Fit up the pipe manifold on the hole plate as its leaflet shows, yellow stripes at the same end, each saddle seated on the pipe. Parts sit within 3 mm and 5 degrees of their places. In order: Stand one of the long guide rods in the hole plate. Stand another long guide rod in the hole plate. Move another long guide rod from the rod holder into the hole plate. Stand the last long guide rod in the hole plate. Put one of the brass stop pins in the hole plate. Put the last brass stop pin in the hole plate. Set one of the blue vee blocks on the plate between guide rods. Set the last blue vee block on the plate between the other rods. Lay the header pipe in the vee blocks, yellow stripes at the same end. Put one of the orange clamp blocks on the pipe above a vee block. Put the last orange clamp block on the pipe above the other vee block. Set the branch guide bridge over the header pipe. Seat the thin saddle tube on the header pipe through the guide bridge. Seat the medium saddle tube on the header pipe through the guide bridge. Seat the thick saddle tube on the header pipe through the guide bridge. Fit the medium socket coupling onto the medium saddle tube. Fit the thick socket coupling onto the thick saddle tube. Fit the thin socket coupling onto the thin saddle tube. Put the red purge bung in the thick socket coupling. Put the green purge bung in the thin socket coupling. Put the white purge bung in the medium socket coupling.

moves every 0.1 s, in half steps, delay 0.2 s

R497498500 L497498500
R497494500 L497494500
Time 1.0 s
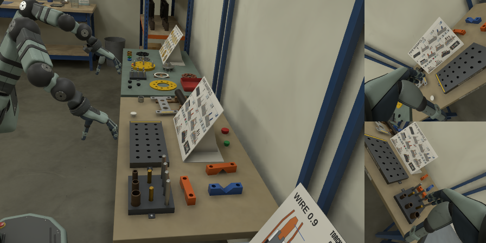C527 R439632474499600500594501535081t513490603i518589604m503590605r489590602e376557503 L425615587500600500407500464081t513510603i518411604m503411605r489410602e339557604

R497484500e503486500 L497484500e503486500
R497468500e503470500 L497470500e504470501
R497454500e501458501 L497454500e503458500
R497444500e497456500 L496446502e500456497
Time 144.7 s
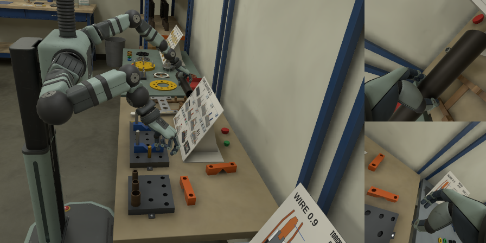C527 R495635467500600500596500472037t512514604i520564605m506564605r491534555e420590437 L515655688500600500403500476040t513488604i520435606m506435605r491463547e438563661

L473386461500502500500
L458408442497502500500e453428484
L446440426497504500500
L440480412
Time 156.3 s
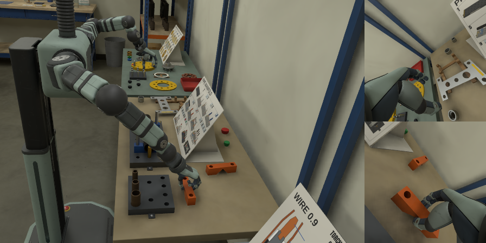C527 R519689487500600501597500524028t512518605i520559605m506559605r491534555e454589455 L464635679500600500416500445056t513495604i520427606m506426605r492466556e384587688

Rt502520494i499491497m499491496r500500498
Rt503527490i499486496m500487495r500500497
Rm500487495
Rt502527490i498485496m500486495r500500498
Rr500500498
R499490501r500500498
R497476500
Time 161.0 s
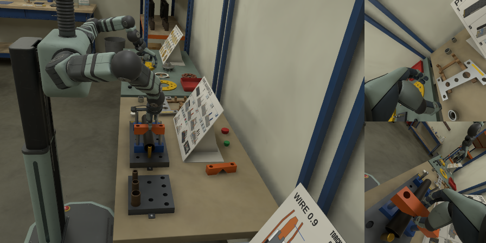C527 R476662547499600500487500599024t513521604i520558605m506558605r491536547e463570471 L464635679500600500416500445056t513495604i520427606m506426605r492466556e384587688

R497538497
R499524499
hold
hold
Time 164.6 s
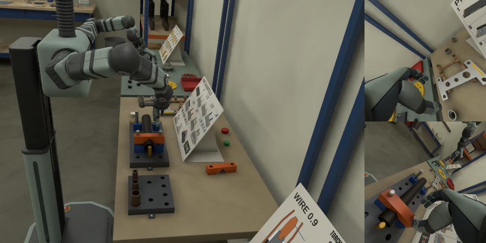C527 R486650545499600500483500599040t512513604i520566605m505566605r491533556e461563472 L464635679500600500416500445056t513495604i520427606m506426605r492466556e384587688

hold
hold
hold
R499500499
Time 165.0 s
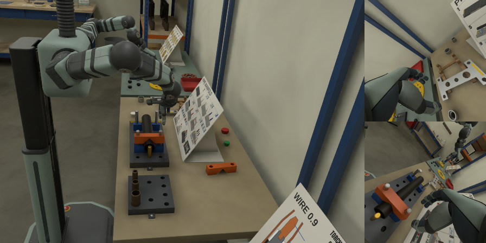C527 R489648544499600500482500598040t512513604i520566605m505566605r491533556e461562472 L463635679500600500416500445056t513495604i520427606m506426605r492466556e384587688

hold
R499500499
R500500497
hold
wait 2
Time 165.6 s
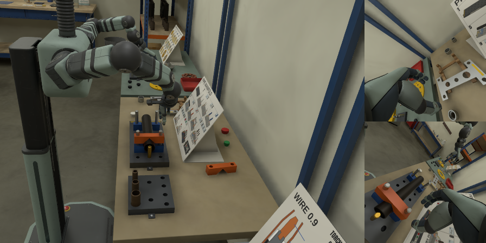C527 R489648544499600500482500598040t512513604i520566605m505566605r491533556e461562472 L463635679500600500416500445056t513495604i520427606m506426605r492466556e384587688

B503498500
B512494500
B525487500
B537481500
B544477500
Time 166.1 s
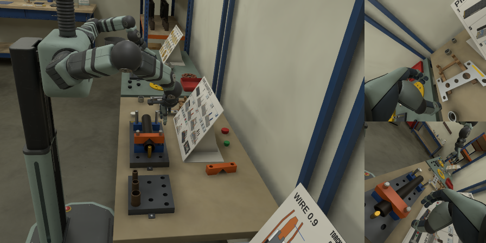C527 R495647542500600500482500598040t512513604i520566605m505566605r491533556e467562471 L469635678501600500416500445056t513495604i520427606m506426605r492466556e389586686

B549475500
B549475501
B546476501
R490496502 B538480500
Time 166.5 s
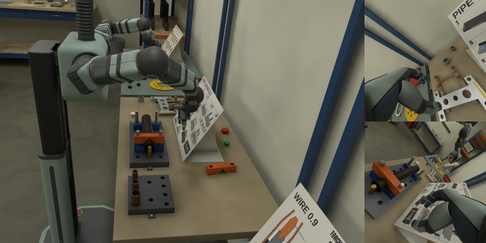C527 R519649534499600500482500598040t512513604i520566605m505566605r491533556e487562464 L493635670499600500416499445056t513495604i520427606m506426605r492466556e410586679

B529485500
B517492500
hold
hold
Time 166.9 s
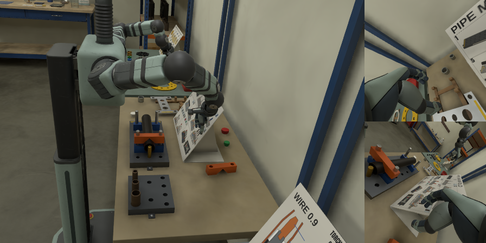C527 R530649531499600500482499598040t512513604i520566605m505566605r491533556e501562459 L504635666500600500416500445056t513495604i520427606m506426605r492466556e423588675

hold
hold
hold
hold
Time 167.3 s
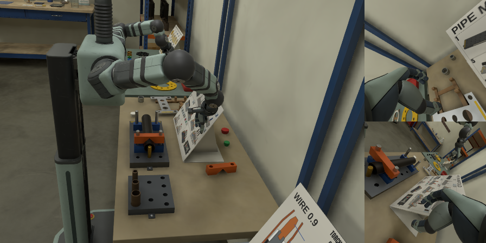C527 R528648531500600500482500598040t512513604i520566605m505566605r491533556e501562459 L502635666500600500416500445056t513495604i520427606m506426605r492466556e423587675

hold
hold
hold
R499472499
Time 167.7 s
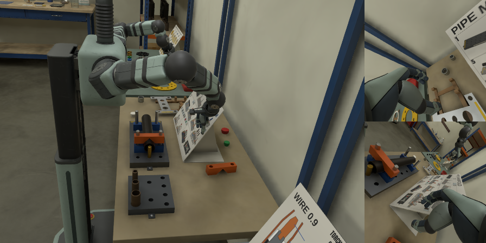C527 R529648531499600500482500598040t512513604i520566605m505566605r491533556e501562459 L503635666500600500416500445056t513495604i520427606m506426605r492466556e423587675

R504444498
R513418495500498500500
R521406492
R538404491500496500500
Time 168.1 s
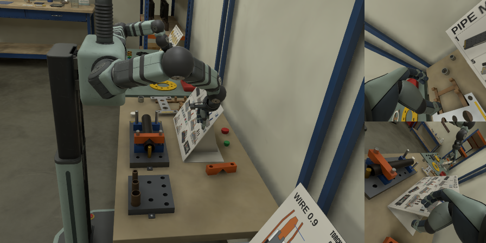C527 R531636531499600500481500598040t512513604i520566605m505566605r491533556e498558458 L503635666500600500416500445056t513495604i520427606m506426605r492466556e423587675

R555416488500494500500
R573446483500492500500
R581482480500492500500
R570534483499492499500
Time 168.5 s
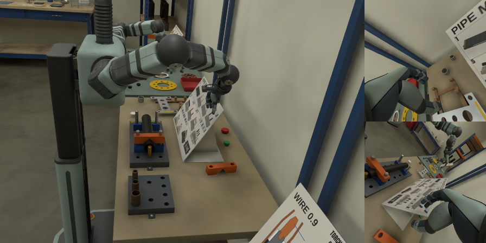C527 R543622528499600500477500597040t512513604i520566605m505566605r491533556e497551463 L503635666500600500416500445056t513495604i520427606m506426605r492466556e423587675

R549574488500494497500
R531598490
R519602491501498499500
R511604494
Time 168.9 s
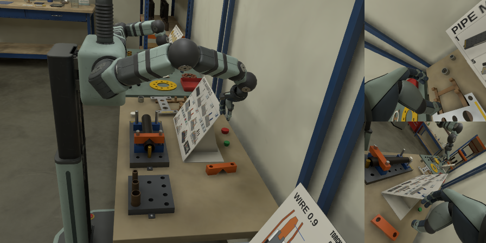C527 R553634527500600500474500596040t512513604i520566605m505566605r491533556e505559470 L503635666500600500416500445056t513495604i520427606m506426605r492466556e423587675

R507604495e530566517
R506604497499500499500e527574514
R506604497e523574516
R501604496
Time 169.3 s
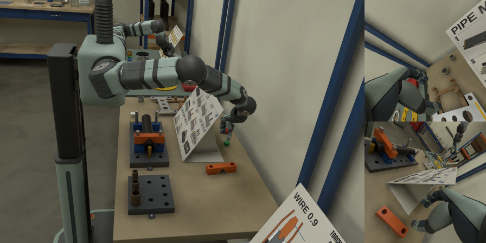C527 R556656526500600500473500596040t512513604i520566605m505566605r491533556e511572473 L503635666500600500416500445056t513495604i520427606m506426605r492466556e423587675

R500600497
R499584499
R499566499
R497536497
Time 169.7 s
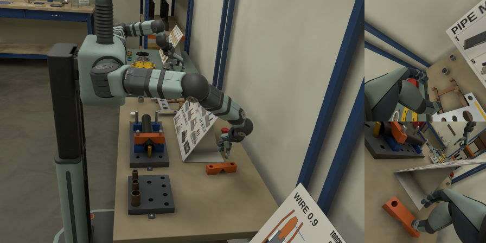C527 R556679526500600500473500596040t512513604i520566605m505566605r491533556e514586477 L503635666500600500416500445056t513495604i520427606m506426605r492466556e423587675

R497512497
hold
hold
hold
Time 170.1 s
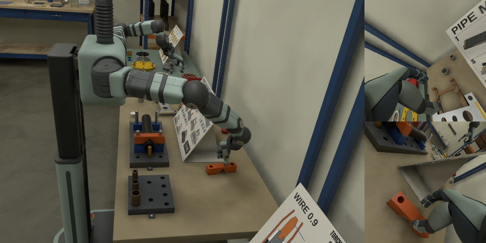C527 R556682526500600500473500596040t512513604i520566605m505566605r491533556e515590478 L503635666500600500416500445056t513495604i520427606m506426605r492466556e423587675

R499498499500498500500
R499512499
R500536497501498501500
R498544496t500504500i500496500m500496500
R498528496503498500500t500505500i500495500m500495500
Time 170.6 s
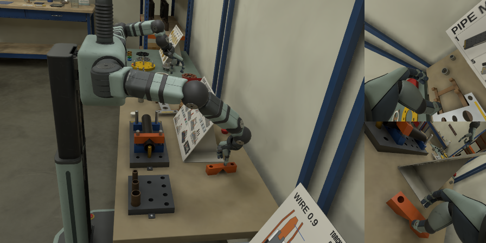C527 R556684526500600500472500596040t512513604i520566605m505566605r491533556e515593480 L503635666500600500416500445056t513495604i520427606m506426605r492466556e423587675

R499508499t500505500i500495500m500495500
Rt500505500i500495500m500495500
Rt500504500i500494500m500495500
Rt500499500i500494500m500495500
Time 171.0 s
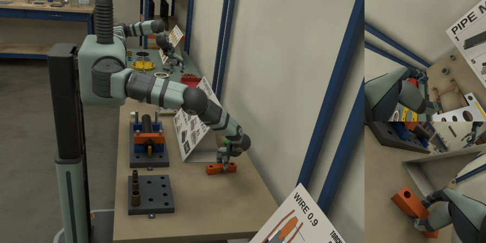C527 R557689526500600501471499596031t512518605i520560606m505561605r491533556e515597481 L503635666500600500416500445056t513495604i520427606m506426605r492466556e423587675

Rt501501500i500498500m500499500
Rt501513497i499495498m500496498r500500499
Rt502524493i499491497m499492496r500500497
Rt503530489i499487495m499488494
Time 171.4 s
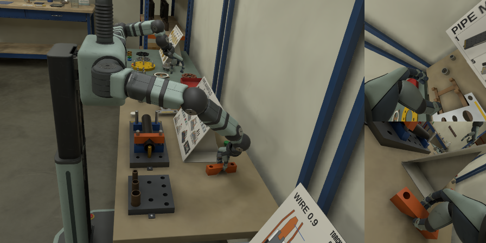C527 R557689526500600501471499596027t512518605i520557606m505557605r491533556e515597481 L503635666500600500416500445056t513495604i520427606m506426605r492466556e423587675

Rt503528490i499486496m499488495r500500497
Ri498485495m500487495
Rr500500498
R496496499t503528490r500500498
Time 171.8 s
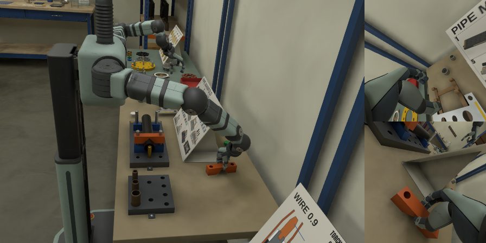C527 R557689526500600501471499596024t512520604i520557605m505557605r491534552e515597481 L503635666500600500416500445056t513495604i520427606m506426605r492466556e423587675

hold
Rr500501498
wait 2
R499482499r500501498
R499462499
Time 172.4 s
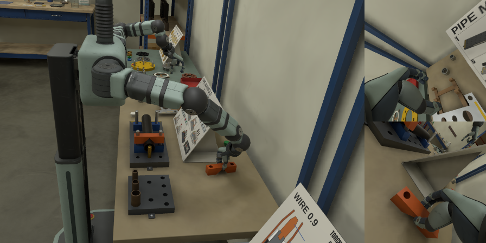C527 R556689526500600501471499596024t512520604i520557605m506557605r491534549e515596480 L503635666500600500416500445056t513495604i520427606m506426605r492466556e423587675

R497434497
R496412496
R494396497500502500500
R493392496
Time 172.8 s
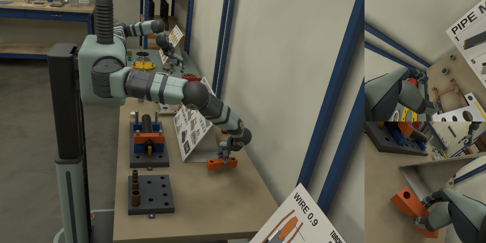C527 R556675526500600501471499596024t512520604i520557605m506557605r491535547e514587477 L503635666500600500416500445056t513495604i520427606m506426605r492466556e423587675

R491390495
R488392492e476438473
R485390489501502501500e472442469
R480392487501504501500
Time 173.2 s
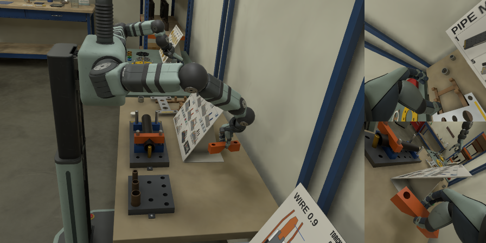C527 R555655525500600501472499596024t512520604i520557605m506557605r491535547e510571472 L503635666500600500416500445056t513495604i520427606m506426605r492466556e423587675

R473396494500504500500
R468398506500504500500
R466402528500504500500
R465410547499504501500
